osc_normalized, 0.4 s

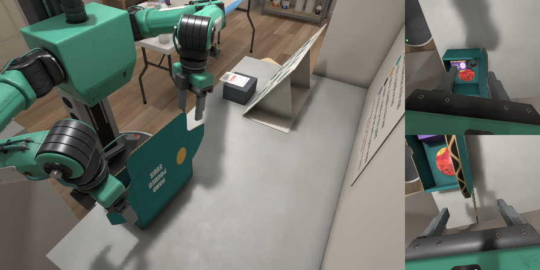R 621 -416 189, 1 11 -99, 100 -6 1, 97. L 612 -107 237, -1 -17 -99, 96 -27 4, 60. Base. Camera 936 -546 689, -38 59 -71, 84 54 -1

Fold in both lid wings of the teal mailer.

[0.000, -0.002, -0.001, 0.000, 0.000, 0.000, -0.76, 0.156, -0.055, -0.209, -0.014, 0.061, 0.317, -0.10, 0.000, 0.000, 0.000]
